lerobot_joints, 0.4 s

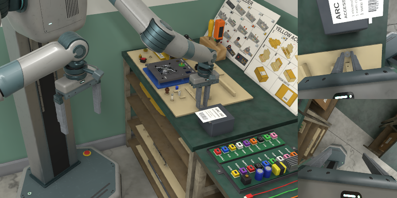R joints 67 49 -68 129 -100 102 -104, 467 -233 300, 0 0 -100, 0 -100 0, 128. L joints 72 -16 117 93 -68 -60 65, 517 433 22, 1 0 -100, -47 -88 -1, 26. Torso joints 839. Base. Camera 1230 -819 1027, -52 64 -57, 77 64 1
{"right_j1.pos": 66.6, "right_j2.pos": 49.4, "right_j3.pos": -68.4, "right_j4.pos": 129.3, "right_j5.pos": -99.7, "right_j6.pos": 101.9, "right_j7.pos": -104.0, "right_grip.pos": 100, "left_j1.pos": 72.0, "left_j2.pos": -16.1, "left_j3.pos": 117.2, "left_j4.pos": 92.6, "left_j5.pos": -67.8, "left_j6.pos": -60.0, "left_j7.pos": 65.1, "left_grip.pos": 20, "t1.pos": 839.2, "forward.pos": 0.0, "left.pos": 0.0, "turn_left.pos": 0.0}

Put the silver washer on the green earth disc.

{"right_j1.pos": 66.6, "right_j2.pos": 49.4, "right_j3.pos": -68.4, "right_j4.pos": 129.4, "right_j5.pos": -99.7, "right_j6.pos": 101.9, "right_j7.pos": -104.0, "right_grip.pos": 100, "left_j1.pos": 73.2, "left_j2.pos": -15.8, "left_j3.pos": 116.7, "left_j4.pos": 96.5, "left_j5.pos": -67.3, "left_j6.pos": -62.1, "left_j7.pos": 61.7, "left_grip.pos": 14, "t1.pos": 839.1, "forward.pos": 0.0, "left.pos": 0.0, "turn_left.pos": 0.0}
